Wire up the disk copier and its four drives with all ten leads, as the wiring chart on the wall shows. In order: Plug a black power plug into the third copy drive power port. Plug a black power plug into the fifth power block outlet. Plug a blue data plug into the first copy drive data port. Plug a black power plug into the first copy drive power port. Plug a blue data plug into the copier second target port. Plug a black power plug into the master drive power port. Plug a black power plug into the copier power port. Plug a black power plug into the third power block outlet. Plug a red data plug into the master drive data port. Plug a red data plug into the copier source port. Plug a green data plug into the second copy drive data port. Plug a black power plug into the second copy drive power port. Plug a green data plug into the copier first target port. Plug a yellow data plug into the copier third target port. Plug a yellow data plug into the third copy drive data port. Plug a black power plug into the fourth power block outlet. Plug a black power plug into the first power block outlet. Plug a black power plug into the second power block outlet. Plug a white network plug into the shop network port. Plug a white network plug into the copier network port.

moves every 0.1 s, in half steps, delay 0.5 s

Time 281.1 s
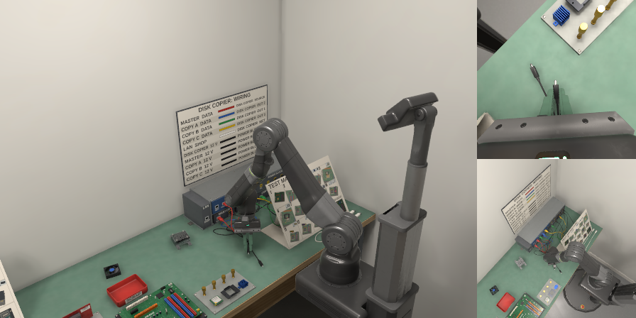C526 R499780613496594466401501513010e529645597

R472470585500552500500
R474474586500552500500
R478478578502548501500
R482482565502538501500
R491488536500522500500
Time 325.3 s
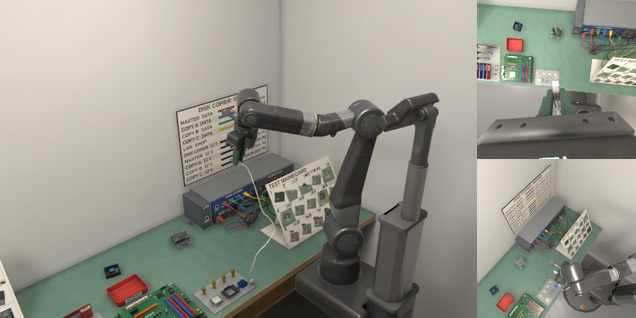C526 R497664581480597517564500577013e598622561

R507498569500504500500
R501500572500504500500
R494504573501506498500
R485508573
R478512574500504500500
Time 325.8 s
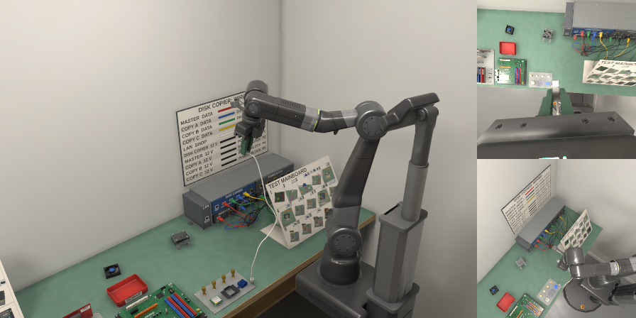C526 R503662596482597516566500575013e599622558

R473518574500506500500
R471530573502506501500
R469542569502506501500
R470558563500506500500
R469572556499506497500
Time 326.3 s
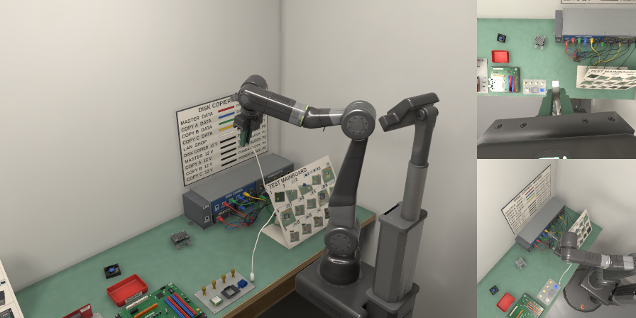C526 R499664618483597516570500572013e588621560

R472584546499506497500
R473594535
R476600530500504500500
R475602527498504499500
R473604522498504499500
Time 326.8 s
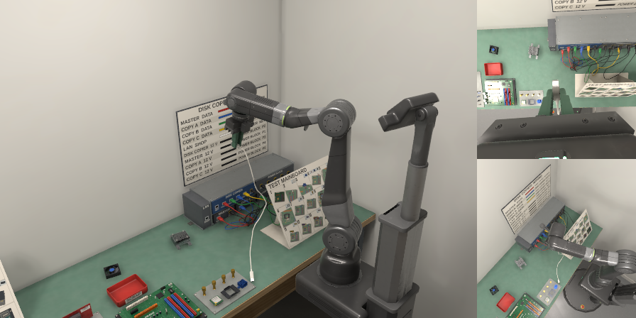C526 R492677635485597516573500568013e573622568

R475604518
R475606514500500500500
R476606512498500499500
R477608510
R475608510
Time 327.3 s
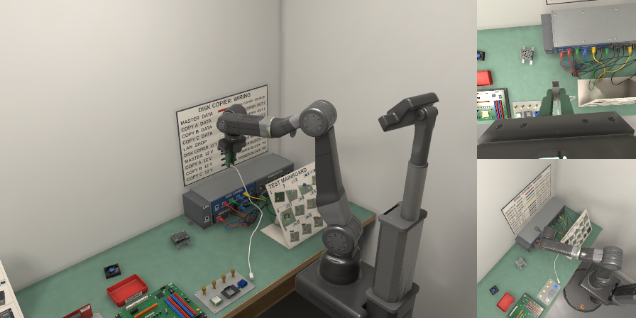C526 R483708644487598515576500565013e560626576

R475608510498500499500
R474606511
R472604515
R470602518500500500500
R465598525
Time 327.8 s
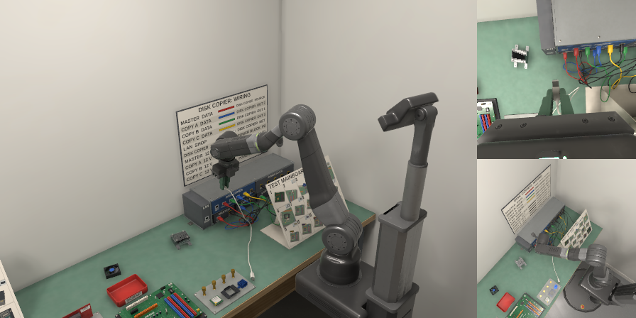C526 R477736648488598514576500565013e544633585

R461594532500498500500
R460586534
R466576532500498500500
R480546521
R493518510
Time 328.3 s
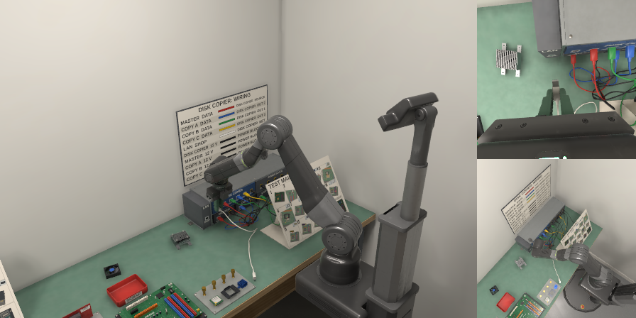C526 R468765653489599513576500565013e525647596

R499502502
hold
hold
hold
R503498499
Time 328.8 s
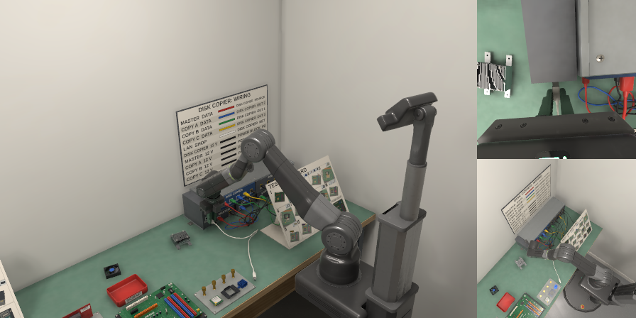C526 R460782660489599513575500566013e515661604

hold
R504496497
hold
hold
hold
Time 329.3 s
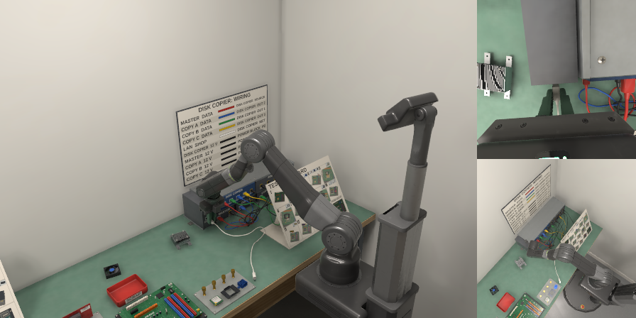C526 R460782660489599513575500566013e515661604

hold
R500500504497502501500
R498500508
R495500509499502502500
R493498510
R492498512
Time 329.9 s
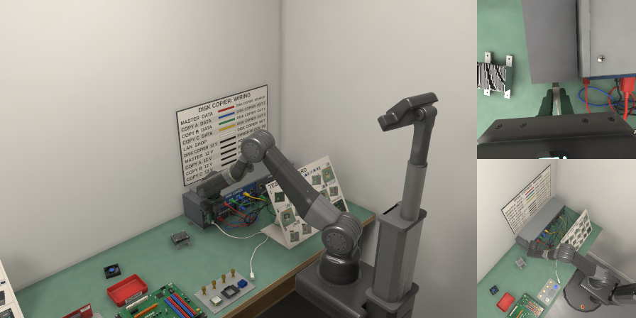C526 R460781660489599513575500566013e515661604

R492498512
R491498513
R491500513
R487500516
R486500518
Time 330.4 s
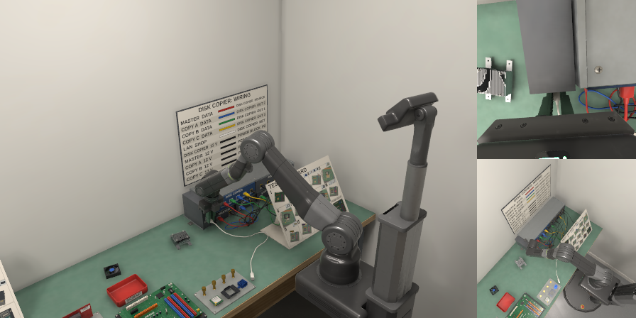C526 R458782662489599512576501565013e514663606

R491500513
R488500514
hold
hold
R497500505
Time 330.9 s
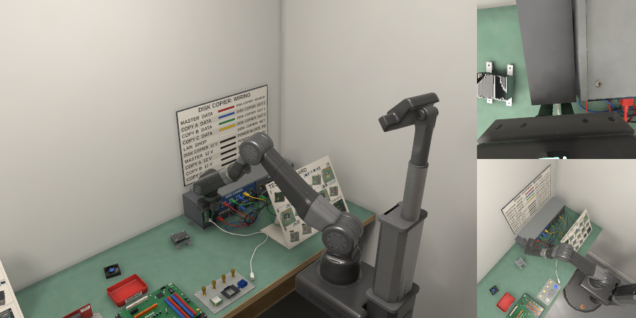C526 R457782664490599511576501565013e513665607

R504500497
R506500496
hold
hold
R503498499500500500510
hold
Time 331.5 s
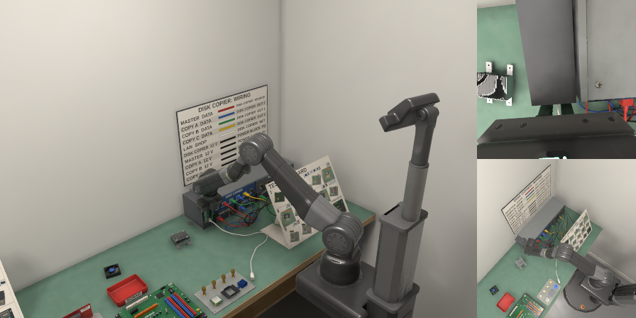C526 R457782664489599511576501565013e513664607

R502498501
hold
hold
hold
hold
R506470488500502500500
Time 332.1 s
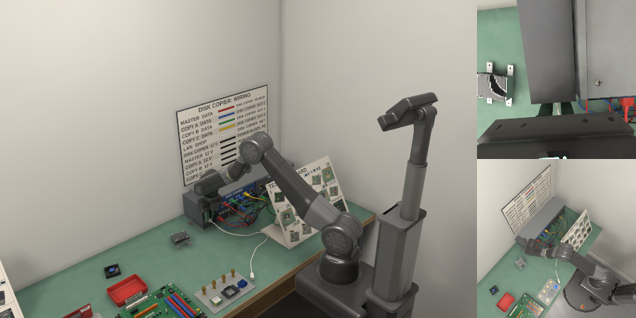C526 R457782664488599512576501565023e513664606

R506444471501504498532
R483452446501508498500
R455480430496514498540
R437500434495516497540
R432512445496514495535
R429520459496514498500
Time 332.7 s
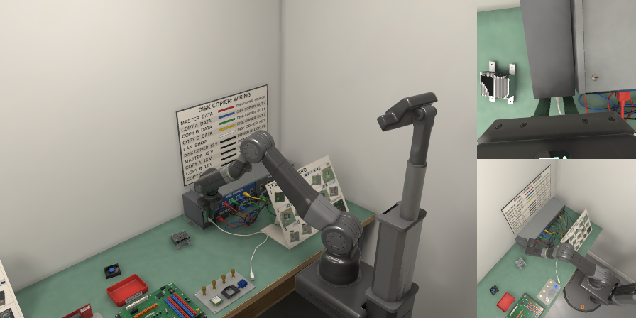C526 R457776661489599512577500564023e516660603

R430522471496514498500
R432524479496512498500
R438524481497510501500
R459514488499506502500
R483504494500502500500
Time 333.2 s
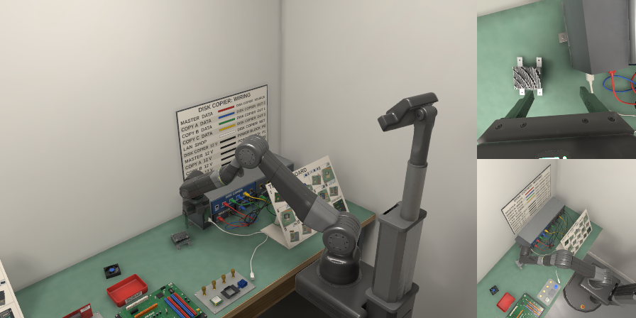C526 R440776646493599510585500553092e506665595

R496500498
R501500498
hold
hold
hold
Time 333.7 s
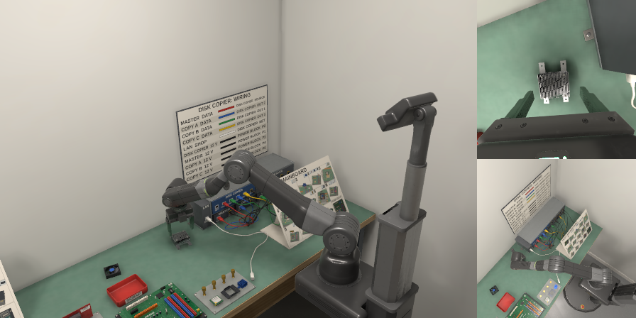C526 R426781642495599509589500546092e498677593

R499522506499502502496
R496546512
R497552510500500500500
R499540502
R503522499
R503506499
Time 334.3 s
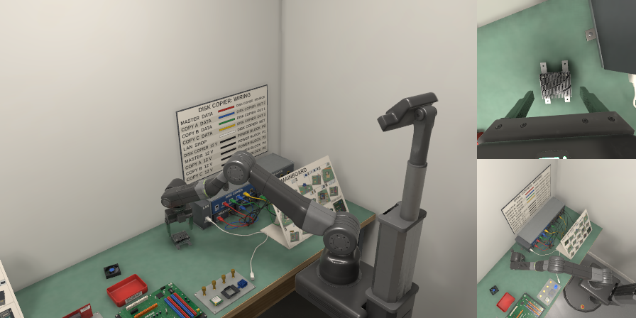C526 R426783642495599509589500546092e497678594

R503500499
R503500499500500500495
hold
R502496501500500500495
hold
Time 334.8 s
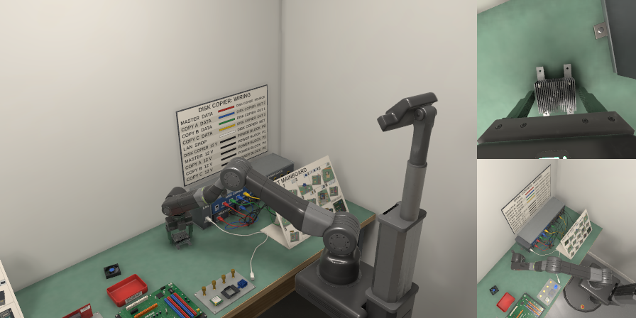C526 R425792643495599509589500546088e494685595

R503498499499500502495
hold
R503498499500500500495
hold
R503498499500500500495
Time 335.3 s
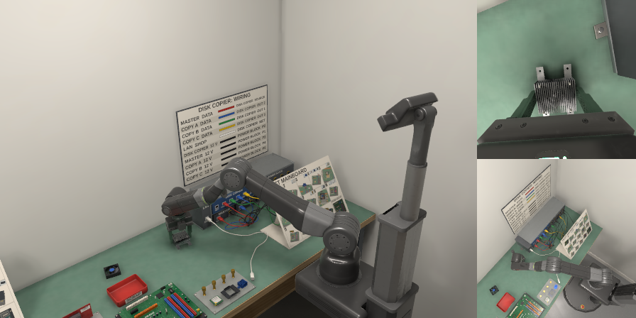C526 R425792643495600509589500546078e494685595

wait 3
R501492498500510500500
R499486497500522500500
R497488496500530500500
R496492494500534500500
R496494494500534500500
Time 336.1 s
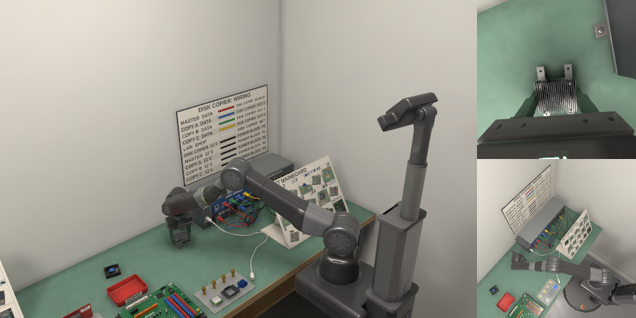C526 R425793643495600509589500546069e494685595

R498496495500534500500
R498498495500534500500
R496498494500534500500
R496496494500536500500
R496496494502534501500
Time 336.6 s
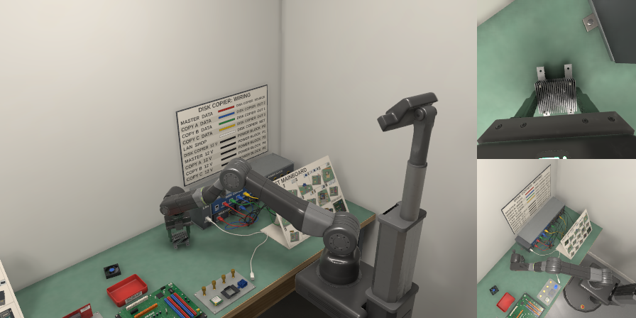C526 R424791642498600509597500523069e493686594

R498500495502530501500
R500504496500526500500
R499504497
R501502498499504502500
hold
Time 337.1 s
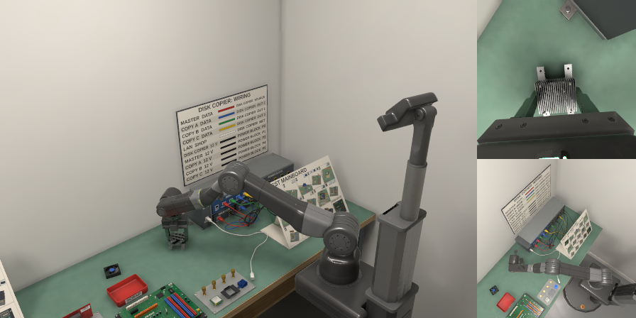C526 R422791641501600510599500489069e492688593

hold
hold
hold
R502498501500500500518
hold
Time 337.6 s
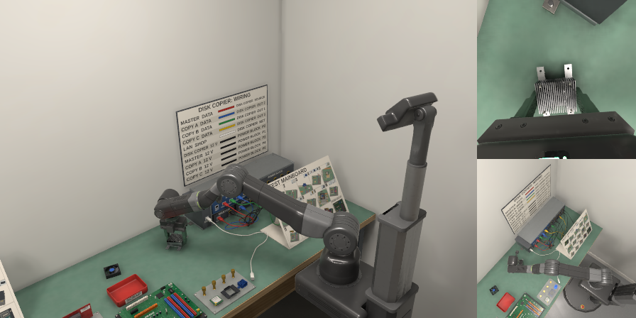C526 R422792640502600509597500474069e491690593

hold
hold
hold
hold
hold
hold
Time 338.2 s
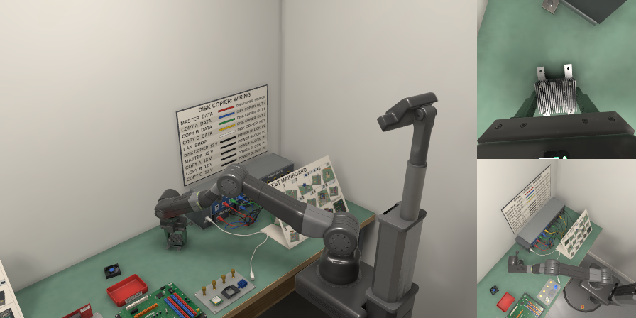C526 R422792640502600509597500474069e491690593

R503462499
R505428498501498498500
R515420492503486499500
R527436487503474499460
R537458481503462499460
R543480477503452499460
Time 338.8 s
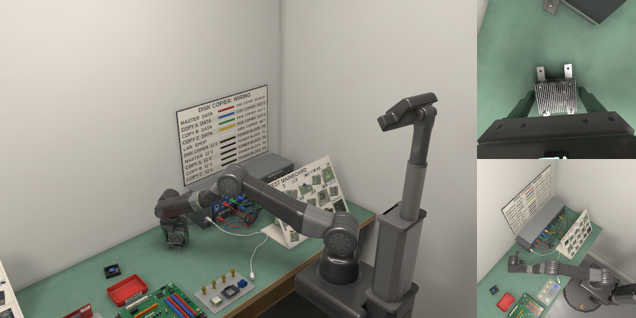C526 R422787640502600510597500475087e492688593

R546492476502450501460
R547492475502450501464
R547492475502448501500
R547492475504448502500
R547492475504450502500
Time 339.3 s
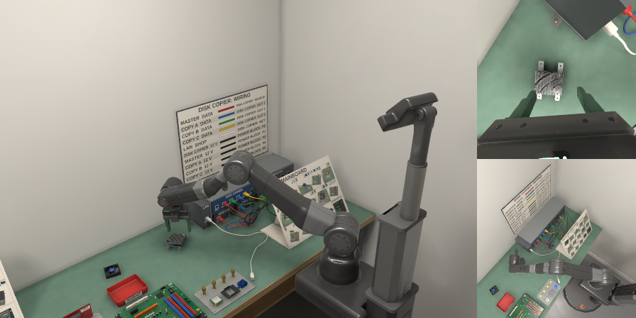C526 R429775636500599512600500503060e499672589

R548492473502450501500
R547492475502450501500
R547494475502450501500
R548494473502450501500
R546492472503448504500
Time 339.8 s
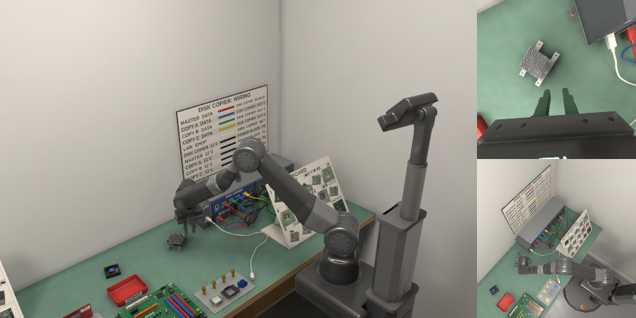C526 R442774628491599513584500554024e508658585

R546492472501448503500
R548492473501450503500
R547494475501450503500
R545496474501450503500
R541500472501452503500
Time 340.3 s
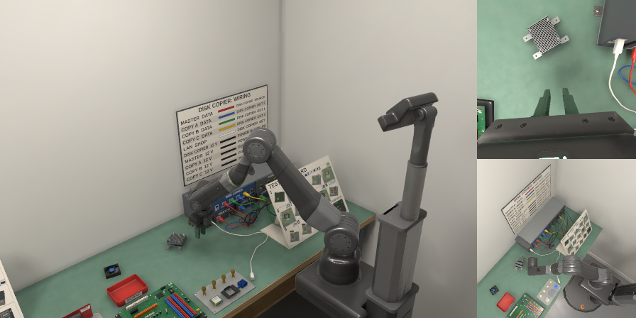C526 R454772620484598509549500587024e517649581

R541504472501452503500
R541504472499452502500
R541506474498452504500
R538508474498454504500
R537510472498454504500
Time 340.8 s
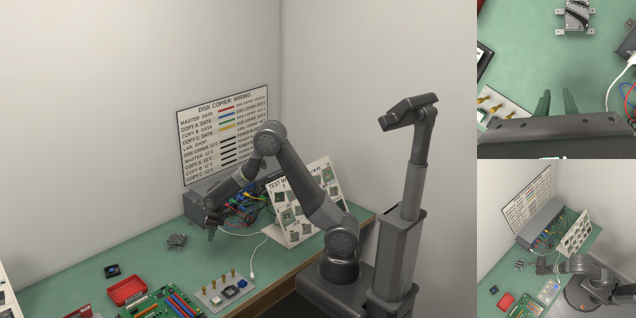C526 R465772613479598502509500600024e525642580

R537510472498454504500
R537510472498454504500
R539510473498454504500
R539510473498454504500
R539510473497454501500
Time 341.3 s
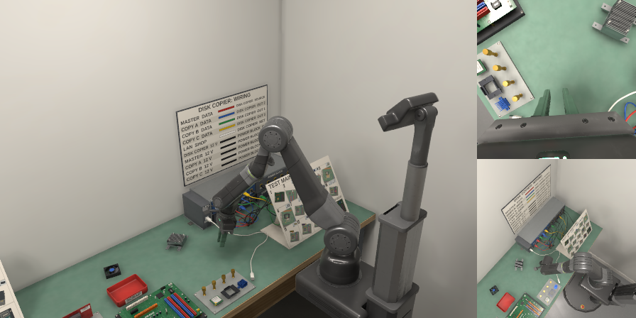C526 R476775605477597490460500592024e529639580

R539510473497454501500
R539510473496454503500
R541510474496454503500
R541512474497454501500
R539512473497454501500
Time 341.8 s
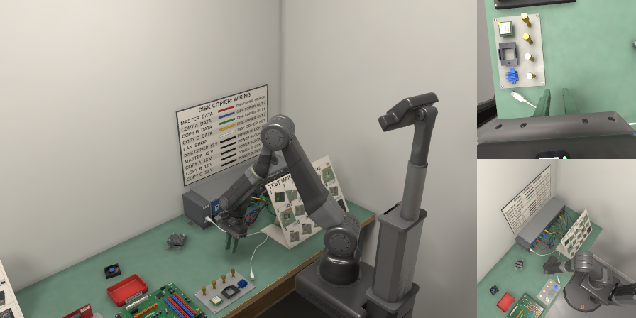C526 R485777598481596480428500570024e531639581

R539510473496454500500
R540510475496454500500
R539510477496456500500
R536508478496462500500
R523504485497474501500
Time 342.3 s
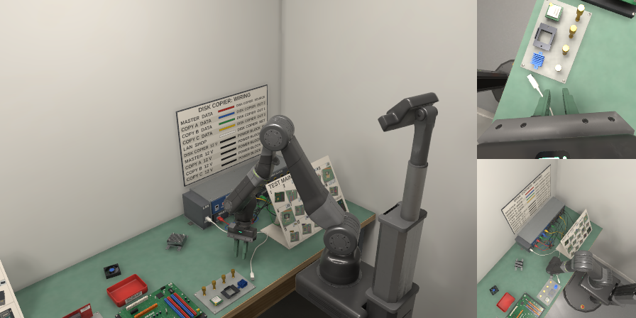C526 R495781591490595471405500532024e530640582

R513502493499488502500
R505500498500496500500
hold
R503500499
R503500499
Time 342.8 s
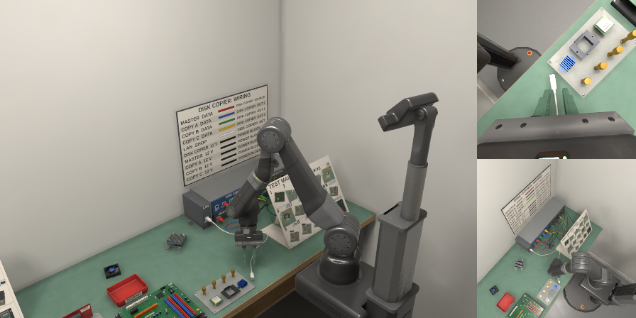C526 R504783585502594466400500495024e527641581

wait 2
R505520491
R506542485502500501500
R503550486
R503544490
R502526496
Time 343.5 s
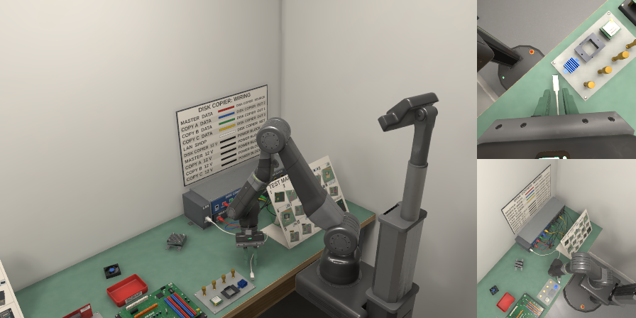C526 R504783585502594466400500494024e527641581

R503510499
hold
hold
R503498499500500500476
hold
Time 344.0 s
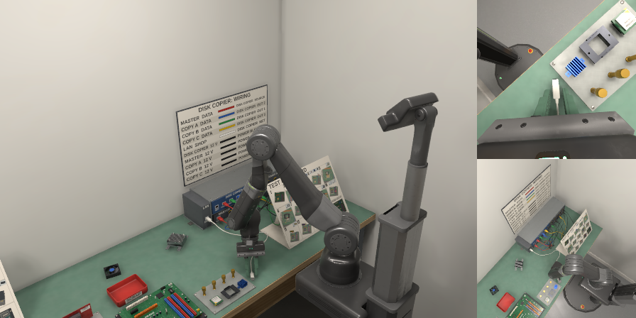C526 R504794582502594466400500494024e518648582

hold
hold
hold
hold
R497466510500508500500
R493434523500518500500
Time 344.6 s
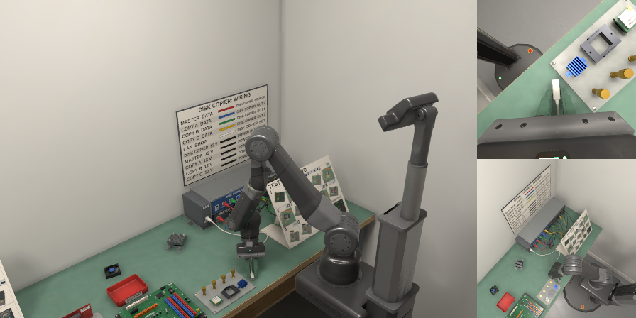C526 R505795582502594467400500494013e517649582

R487418538500532500500
R481418551499544502500
R478430556497548501500
R475448557498550499500
R473464556500550500500
R474474554500550500500
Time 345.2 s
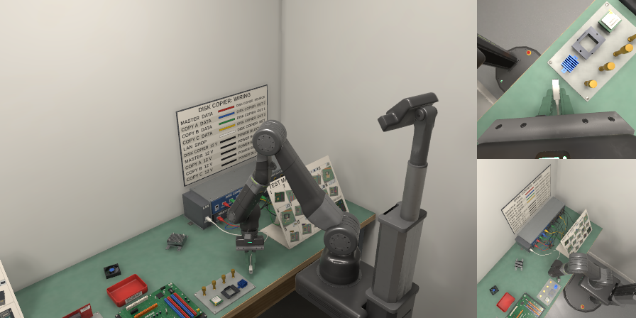C526 R502781588496594467401500512013e528641582

R474478554500552500500
R474480554502552501500
R476480555502550501500
R476478555500550500500
R476478555500550500500
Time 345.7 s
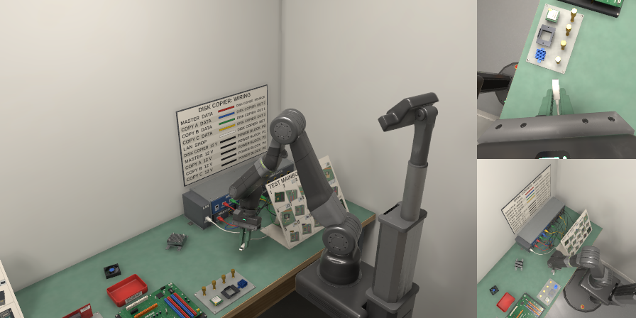C526 R496770602482594470415500553013e540634585

R476480555500550500500
R477480558502552501500
R479482559502552501500
R480486557500550500500
R480492557500550500500
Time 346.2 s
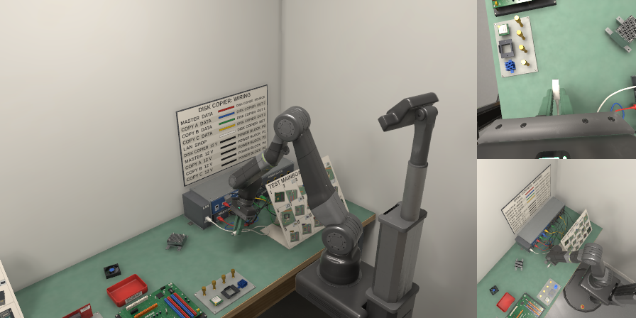C526 R489764618471594482450501587013e544634587

R481496560502552501500
R482498561502552501500
R484502562500550500500
R486508562500550500500
R486510562502552501500
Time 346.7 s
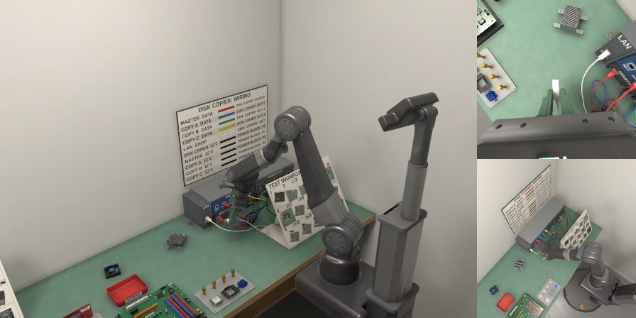C526 R482760634466594498496501600013e543634589

R489512562502552501500
R489512562500552500500
R486514562500550500500
R481532558500538500500
R481546551499526502500
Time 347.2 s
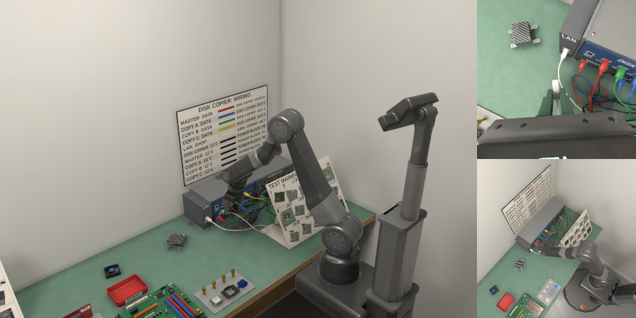C526 R478762651469594515544500590013e537639594

R488538532499514502500
R495516513
R499502502
R501500498502500501500
hold
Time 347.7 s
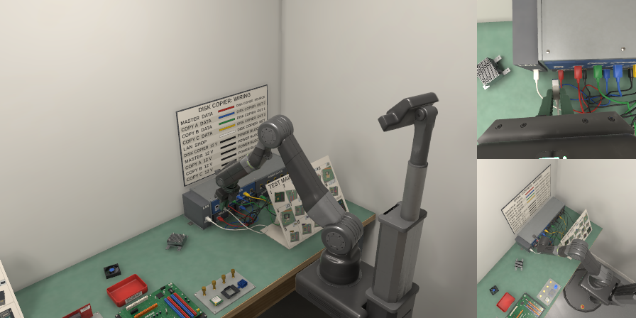C526 R473770668477594524575501566013e528649603

hold
hold
R498498504500502500500
R495498506501502498500
R494500508
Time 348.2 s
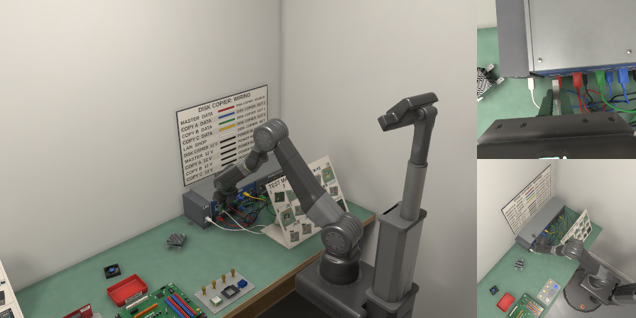C526 R472772670477594525576501565013e526651605

R493500510
R492498512
R492498512
R489500512500500500500
R489500512
R487500516
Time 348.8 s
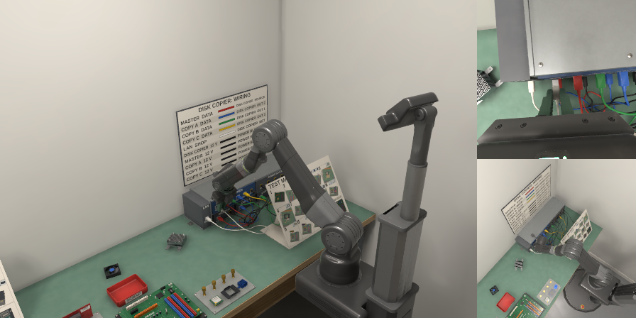C526 R470772672478594526577500564013e525652605

R486500518
R489500512
R488500514
hold
hold
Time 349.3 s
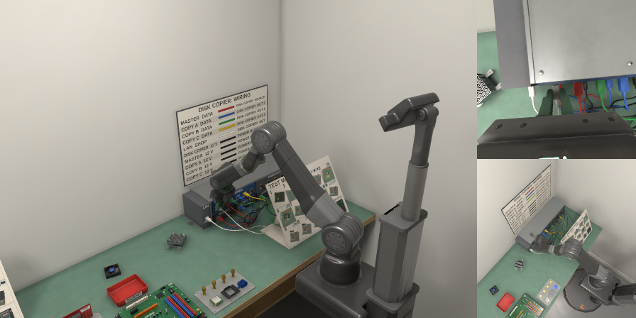C526 R469772674479595525577500564013e524654607

R495500504
R504500497
R505500496
hold
hold
R503500499500500500510
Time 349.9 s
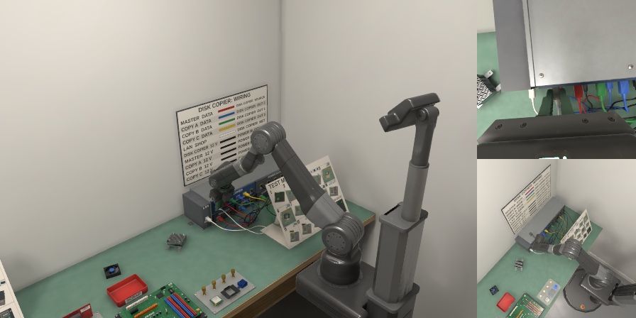C526 R469772674480595524577500564013e524654607

R502498501
hold
hold
hold
R501498498
hold
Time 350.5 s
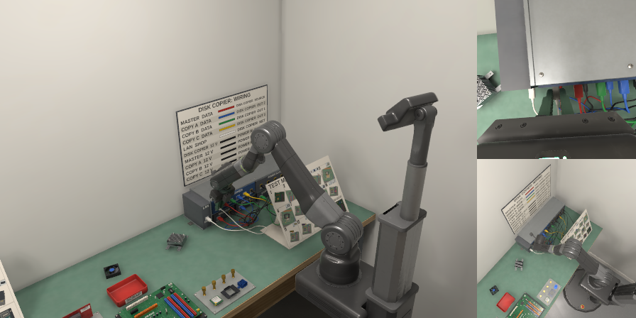C526 R469772674478594526577500564017e524654607

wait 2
R513466493498500499500
R527436487496498495500
R551426493494498495500
R571434505492500494537
R578448524492500494500
R574462540492500494500
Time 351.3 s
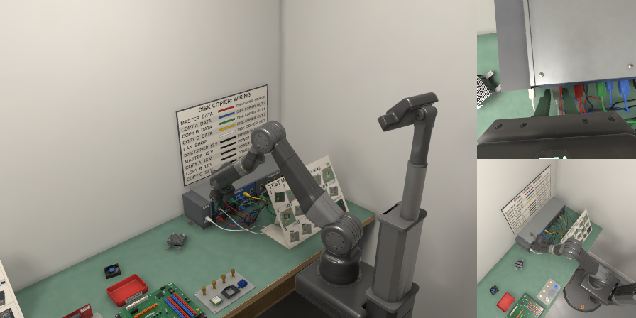C526 R469772674478594526577500564023e526652606

R568474551494500495500
R564480555
R563484557499500497500
R563484557497500496500
R562484554
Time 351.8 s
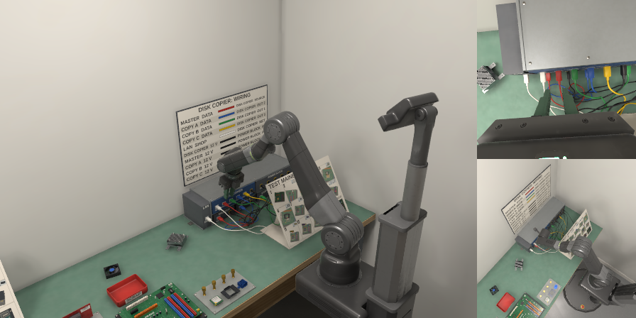C526 R485755676483597520576500565023e539642604

R562484554497500496500
R560484553
R555486551499502497500
R537490533
R516494513498500499500
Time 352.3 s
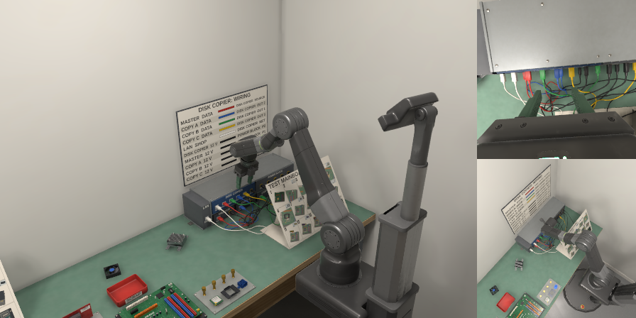C526 R502750691486598516576501565060e547643612

R505496503
hold
hold
hold
R501498498
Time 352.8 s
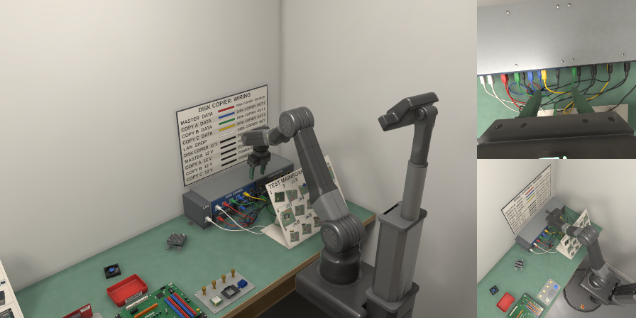C526 R516746703487598514576500565060e551645618

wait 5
R500500496
R498500495
hold
hold
hold
R525506522500500500465
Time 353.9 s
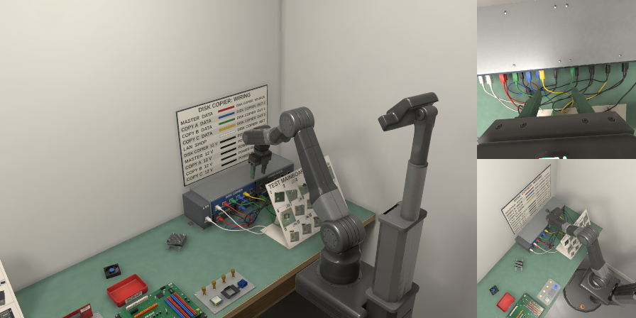C526 R516747704488598514576500565060e551645618

R551514544502500501500
R568520560
R573520564
R573522567502500501500
R570522565
R560530562504500502500
